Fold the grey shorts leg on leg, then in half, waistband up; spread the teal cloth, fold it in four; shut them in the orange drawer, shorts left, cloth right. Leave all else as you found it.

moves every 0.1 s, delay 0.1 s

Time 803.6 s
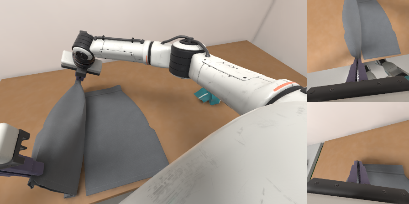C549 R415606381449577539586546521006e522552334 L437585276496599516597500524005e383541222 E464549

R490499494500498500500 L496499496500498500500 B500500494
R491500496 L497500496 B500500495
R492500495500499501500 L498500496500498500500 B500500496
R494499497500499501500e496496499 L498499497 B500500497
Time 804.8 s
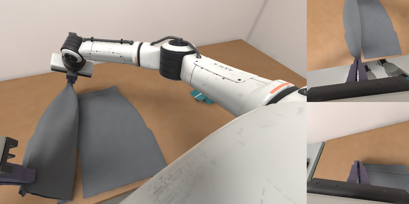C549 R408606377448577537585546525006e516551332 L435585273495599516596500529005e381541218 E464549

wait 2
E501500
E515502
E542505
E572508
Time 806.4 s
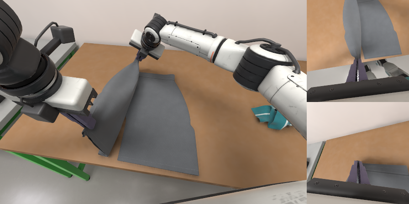C552 R483605404470577556587546484006e559550315 L460584299503599517598500483005e387540275 E491552

R512501498499499502500 L519500497e513485513
R516503498499499503500 L524501497498499501500e518481516
R516502498499499503500 L524502496e518482515
R516503497499499502500 L524503495498500500500e520489515
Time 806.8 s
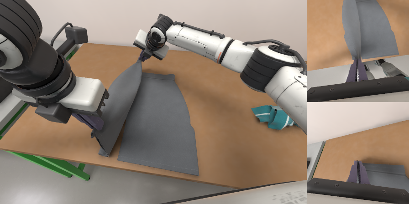C552 R487606403467577555586548485006e564551315 L466584299502599515599501483005e392535280 E491552

R516503497499498503500 L526502495498500500500
R517505497499498503500 L528504495497500500500
R518504498499499503500 L530505496497499500500
R517505497498499503500 L531506495
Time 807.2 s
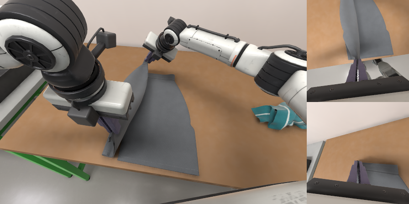C552 R494607402463576553585551486006e573553314 L478586297501599511599501483005e403532287 E491552

R517506497498498504500 L532507495498500499500
R517507498499498504500 L533510494497500498500
R517509498499498503500 L534514494496500498500
R516509498499499503500 L535517494497500498500
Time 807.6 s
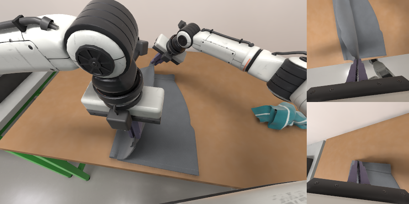C552 R501609401458575551583555487006e581556311 L490588295502600508599500484005e416533293 E491552

R515510497498499504500 L535520495497500498500
R515512497498499504500 L533523495497500497500
R514512498499499503500 L531524495497500497500
R512511498499498503500 L527524495497500497500
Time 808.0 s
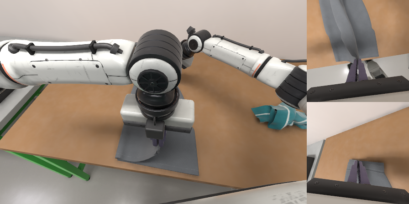C552 R508614400453574548579559487006e587559308 L506598292504600502599496484005e429539297 E491552

R512510499499498503500 L524524496498500497500
R510509499499499503500 L522523496499500497500
R509509498499500503500 L519523497499500497500e514520498
R509508499500500502500 L517523497
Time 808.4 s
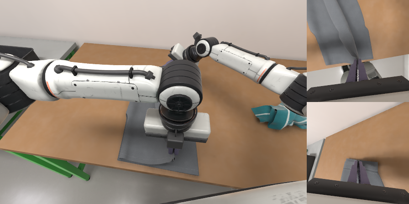C552 R513618399449573546577562488006e590563306 L516607290507600499599493484005e437546297 E491552

R508509499500499502500 L515523497500500498500
R506508499499499502500 L513522498500500497500
R506507499499500502500 L511522498500500497500
R505507499500500502500 L510521498
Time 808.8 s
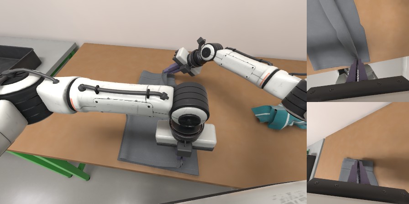C552 R517623399446571544575565488006e592565304 L524619289511599498598489485005e442553296 E491552

R504507500500499502500 L509519499500500498500
R503504500 L505511499
L501504499
hold
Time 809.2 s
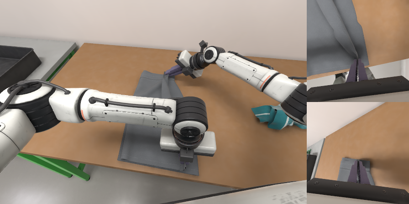C552 R518625398443570544574567488006e592567303 L528626289513599498598486485005e443558295 E491552

L500500500
hold
L500500500500500500510
R501500500 L501500500500500500503
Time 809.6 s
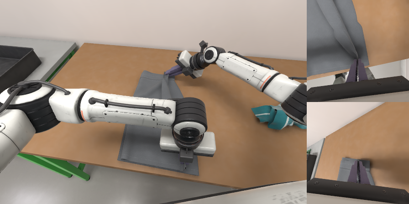C552 R519625398444570544574567488006e592567303 L527626289514599498598486485005e443558295 E491552

R501501500500500500505 L502501500500501500507
R501502500 L502501499
R502502500500501501511 L502502499500500500508
L502502500
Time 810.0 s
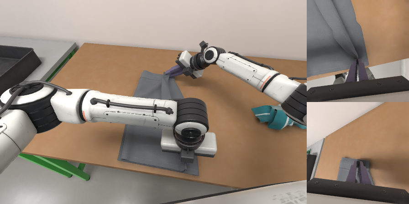C552 R519626398444570544574567488011e592567303 L528627288514599498598486484007e444558295 E491552

R502501499500500500506 L502502500500500500506
R502501499 L502501500
R502502500 L501501500
R501501500 L501501500
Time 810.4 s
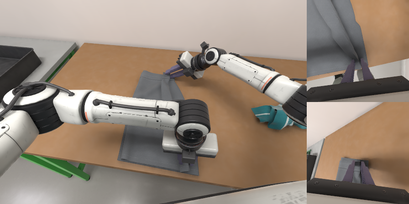C552 R520626398443570544573567488023e593567303 L529627288514599498598486484023e445559295 E491552

hold
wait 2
R504500499 L504500500499500499500
R508500498500500499500e507495499 L507501499499500498500
R510501498 L510501498499500497500
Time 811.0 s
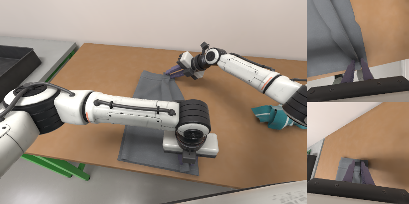C552 R521626398443570544573567488023e594567302 L530628288514599497598486484023e445559295 E491552

R510500498500500499500 L511501498500500497500
R512501497499500498500 L511500498500499497500
R513500497 L512500498499499496500
R514500497500499498500 L514499498499500496500
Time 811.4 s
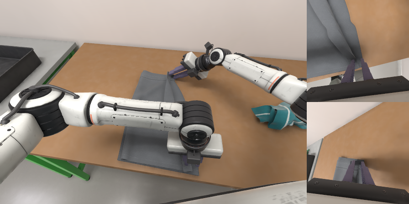C552 R525626397445571544574566488023e597566301 L534628288518598497597482484023e447560294 E491552

R516500496500499498500 L516499498499500495500
R517498496500500498500 L518498498499500495500
R518497497499500498500 L518497498499500494500
R514497496499500498500 L515496499500500495500e503499500
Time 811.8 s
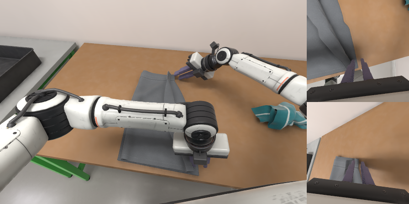C552 R532626395447573543577563488023e601565299 L541628287525597495596475485023e449562293 E491552

R512496496499500497500 L511494500500500496500
R509494495499499496500 L507492501
R508491495498499495500 L504491501
R506490495498500495500 L503489501500500499500
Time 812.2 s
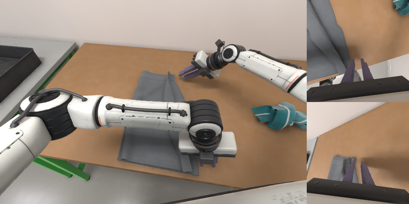C552 R538624394450576542579560488023e604563298 L546625286530595495594469485023e451562293 E491552

R505489496498500496500 L502487502
R505489496498499496500 L501487503
R504488497498499496500 L501487503
R503488497499500497500 L501487503
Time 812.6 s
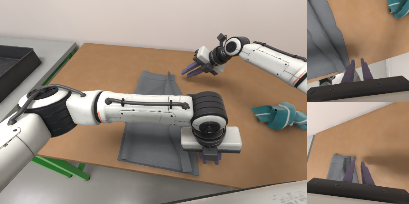C552 R540620392455580540583554487023e606559299 L547620287531595495594468485023e451560294 E491552

R502489497499500497500 L500489502
R501494498 L500493502
hold
R499500500
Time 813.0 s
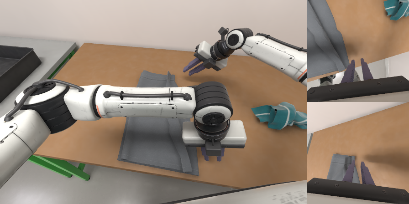C552 R541615391458582539586550486023e606556299 L547615288531595495594468485023e451558295 E491552

hold
L499500500500501500505
R500500500 L494497504503503500500
L489494507505504500511
L487493509506506500500
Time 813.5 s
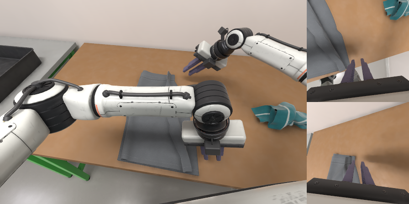C552 R541615391458582538586550486023e606556299 L546615289531595496593469483023e450557295 E491552

L487494509507507501506
L486494510508507501500
L485493511508507500508
L484493512508507500500
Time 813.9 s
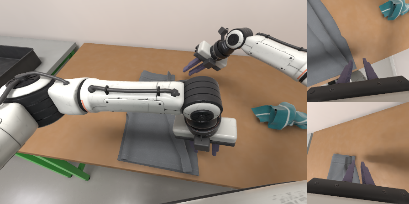C552 R541615391458582538586550486023e606556299 L541612292530595502592471472040e445554296 E491552

L484494513508508501508
L483495513509509501500
L482495515510509500509
L481496517510509500500
